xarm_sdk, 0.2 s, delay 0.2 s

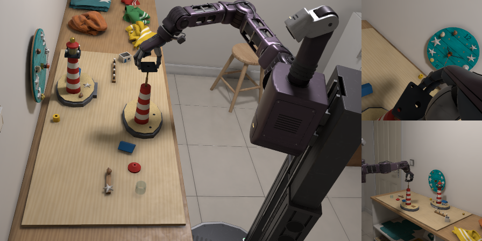R 523 -175 294, -6 10 -99, 89 46 -1, 53, tips 12 6 105, 20 72 106, 5 72 105, -9 36 47, -18 35 43. Base. Camera 269 951 1032, 7 -76 -64, -96 -22 17
arm.set_servo_cartesian([522.9, -174.7, 293.9, -179.6, -6.4, 117.5])
arm.set_gripper_position(555)
arm.move_thumb(11.9, 6.4, 104.8)
arm.move_index(19.7, 71.6, 105.7)
arm.move_middle(5.0, 71.8, 105.4)
arm.move_ring(-8.5, 36.0, 47.3)
arm.move_little(-18.3, 35.0, 43.1)
base.move(0.0, 0.0, 0.0)

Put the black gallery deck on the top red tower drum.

arm.set_servo_cartesian([521.8, -172.9, 258.4, -180.0, -6.8, 118.2])
arm.set_gripper_position(400)
arm.move_thumb(12.1, 21.4, 103.8)
arm.move_index(19.4, 63.7, 105.6)
arm.move_middle(5.6, 63.2, 104.3)
arm.move_ring(-8.7, 35.4, 46.9)
arm.move_little(-17.8, 34.2, 43.6)
base.move(-0.1, 0.1, 0.0)
